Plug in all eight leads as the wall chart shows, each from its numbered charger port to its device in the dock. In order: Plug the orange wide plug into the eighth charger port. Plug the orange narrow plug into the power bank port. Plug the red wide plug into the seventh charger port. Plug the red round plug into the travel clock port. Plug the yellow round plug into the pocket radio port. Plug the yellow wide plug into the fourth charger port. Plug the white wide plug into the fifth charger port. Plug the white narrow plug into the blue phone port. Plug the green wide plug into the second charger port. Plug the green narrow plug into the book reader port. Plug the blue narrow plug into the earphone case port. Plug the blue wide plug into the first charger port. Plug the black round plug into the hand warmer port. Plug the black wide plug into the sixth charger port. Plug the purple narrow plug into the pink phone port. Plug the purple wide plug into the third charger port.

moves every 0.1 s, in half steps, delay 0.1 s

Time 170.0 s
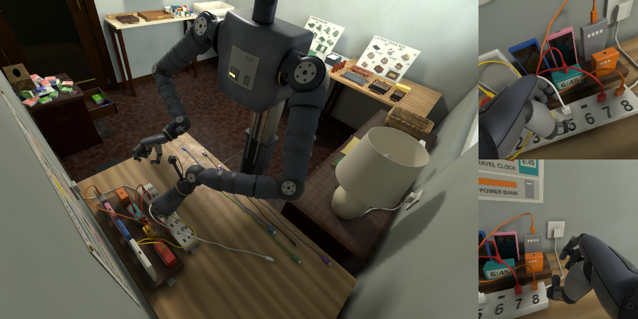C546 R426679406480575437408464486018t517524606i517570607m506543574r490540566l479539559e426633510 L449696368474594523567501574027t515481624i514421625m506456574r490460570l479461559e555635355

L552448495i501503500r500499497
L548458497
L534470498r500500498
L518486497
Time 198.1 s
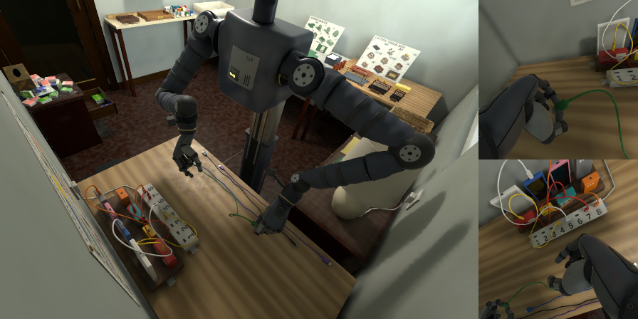C546 R479655380561560449427568493015t515526624i515568626m506544574r490540566l479539559e438643472 L533683346458591501534514593005t518468606i518440608m506455563r490458556l478458551e616588350

R515508481 L402486540508478524500
R519508483 L400486541505478522500
R517508483 L401486543505478522500e419588493
R515506485 L403486542505478522500
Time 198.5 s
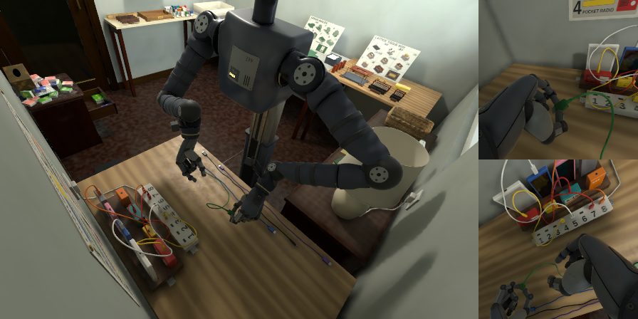C546 R483657376561561449427568493015t515526624i515568626m506544574r490540566l479539559e440644469 L511680354443582497516515598005t518468606i518440608m506455563r490458556l478458551e603605347

R511504487 L410486536505480520500
R509504491 L432490528505486516500
R509504491 L455492519503490510500
L477496512500494506500
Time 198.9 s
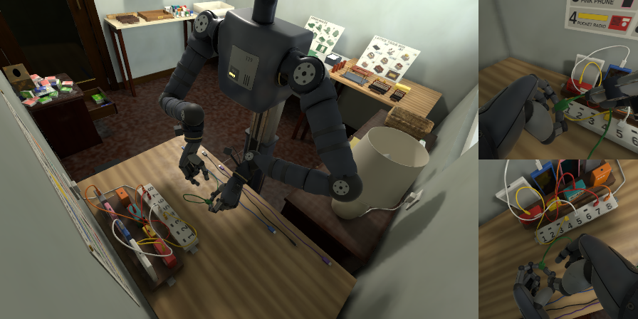C546 R485658373561560449427568493015t515526624i515568626m506544574r490540566l479539559e443644466 L493677361433574491500512599005t518468606i518440608m506455563r490458556l478458551e588621348

hold
hold
hold
hold
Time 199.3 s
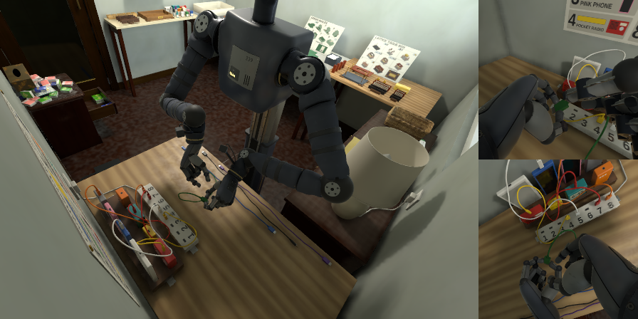C546 R486659373561560449427568493015t515526624i515568626m506544574r490540566l479539559e443644465 L489676362431572490497512599005t518468606i518440608m506455563r490458556l478458551e585624349

hold
R512512497498500502500
R522524493496500504500
R521532489496502506500
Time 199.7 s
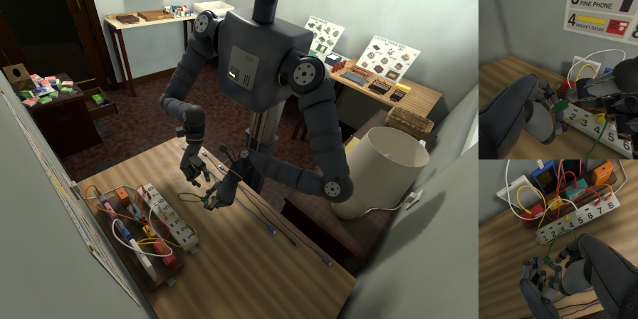C546 R487659372560561448426567493015t515526624i515568626m506544574r490540566l479539559e444644466 L489676362431572490498512599005t518468606i518440608m506455563r490458556l478458551e585624349

R511536485494502506500
R493536486494502506500e499502508
R477534491496500506500
R475524488
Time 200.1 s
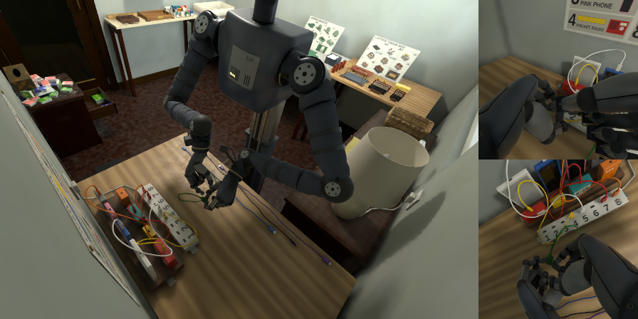C546 R489667370557561446423564491015t515526624i515568626m506544574r490540566l479539559e446646466 L490676362431572490498512599005t518468606i518440608m506455563r490458556l478458551e585624349

R485518485
R495508484
R501504488
R503500492
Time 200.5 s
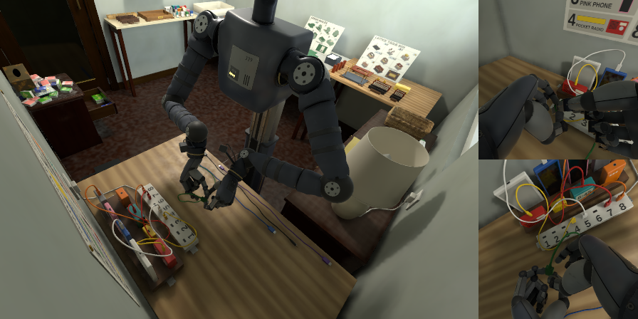C546 R485671367557562445422562490015t515526624i515568626m506544574r490540566l479539559e445645466 L489676362431572490498512599005t518468606i518440608m506455563r490458556l478458551e585624349

hold
hold
hold
R502502498500502500500t500504500i500495500
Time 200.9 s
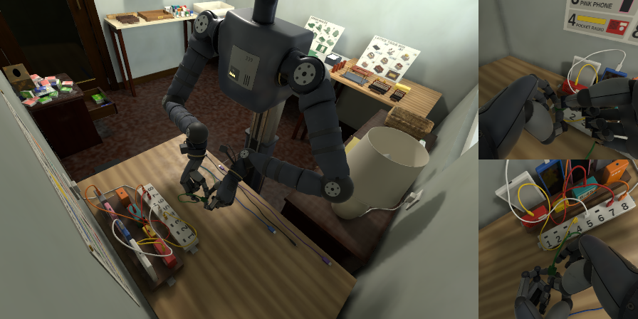C546 R486671366556562445422562490015t515526624i515568626m506544574r490540566l479539559e446645465 L489676362431572490498512599005t518468606i518440608m506455563r490458556l478458551e585624349

R506506494
R507506491500502502500t500504500i500494500
R508506493t500504500i501494500
Ri501494500
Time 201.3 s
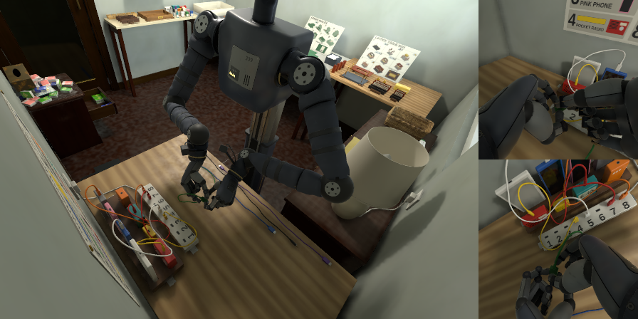C546 R486672364555562445422562491008t515530624i515563626m506544574r490540566l479539559e447646464 L490676362431572490498512599005t518468606i518440608m506455563r490458556l478458551e585624349

Rt500504500i501494500
Rt499504500i500494500
Rt499504500i500494500
Rt500501500i500497499
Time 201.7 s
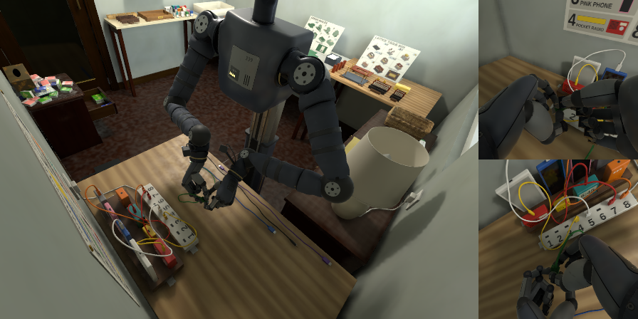C546 R487672364555562444422562491001t515534624i516556626m506544574r490540566l479539559e448646464 L489676362431572490498512599005t518468606i518440608m506455563r490458556l478458551e585624349

Rt501505498i501493497m500500499r500500499
Rt501509497i502490496m500500497r500500497l500500497
Rt501511496i502488495
Ri502489496m500500497r500500497
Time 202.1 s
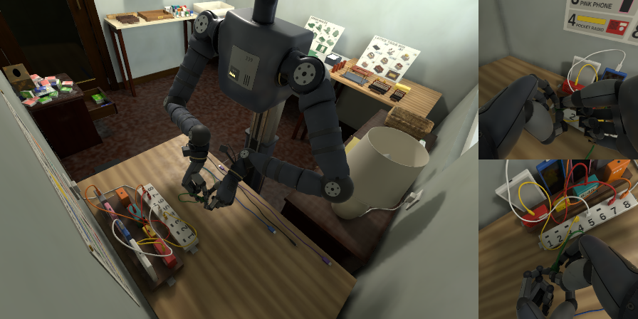C546 R487672364555562445422562491000t515535624i516555626m506544573r490540565l479539559e448646464 L490676362431572490498512599005t518468606i518440608m506455563r490458556l478458551e585624349

Rt501511497i502489496m500500497r500500497l501501498
Rm500500497l501501498
Rm500500497r500500497l501501498
Ri502488496m500500497l500500498
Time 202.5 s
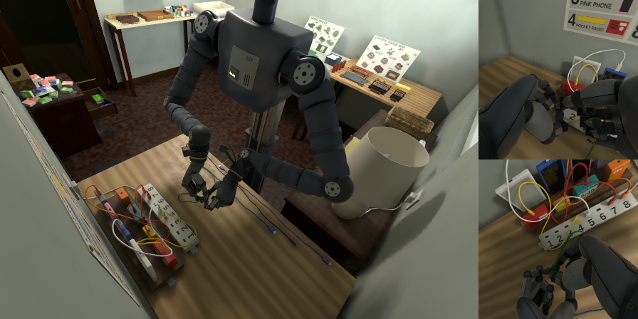C546 R487672364555562445422562491000t515535624i516555626m506544569r490540561l479540555e448646464 L489676362431572490498512599005t518468606i518440608m506455563r490458556l478458551e585624349

Rm500500497r500501497l500500498
Lt500497498i501505497r500499500
Rm500500497r500501498l500501498 Lt500499499i500502499
Lt500501500i500499500r500501500
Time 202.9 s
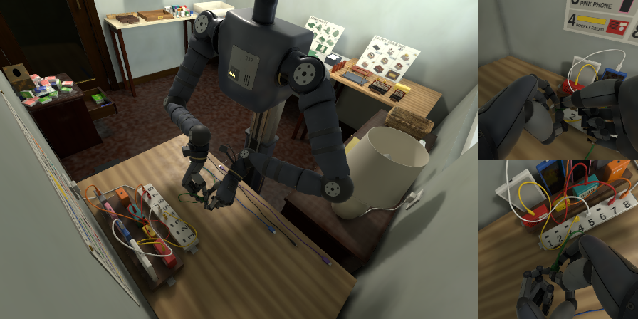C546 R487672364555562445422562491000t515535624i517554626m506544566r490541558l479541553e448646464 L489676362431572490498512599005t518468606i518440608m506455563r490458556l478458551e585624349

Lt500503500i500498500r500501500
Rm500501499r499501499 Lt500504500i500497500
Lt500505501i500496500
Lt499506501i499492500m500501505r500500503l500501501
